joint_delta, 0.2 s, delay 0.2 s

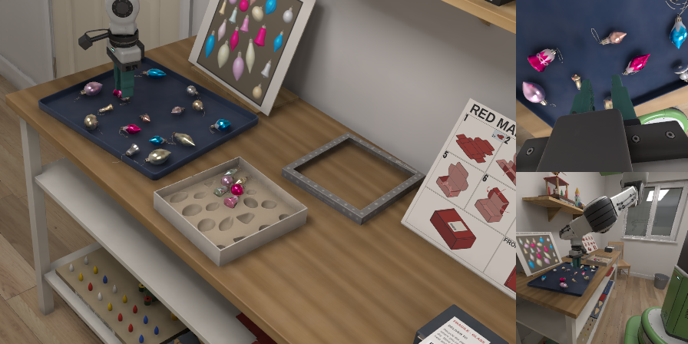R joints -84 67 114 110 -59 -77 -23, 643 121 95, 0 0 -100, -20 -98 0, 26. Torso joints 549. Base. Camera -292 -1285 1087, 57 57 -59, 75 -66 9

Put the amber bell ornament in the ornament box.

R472507524417482564621497 B500500500
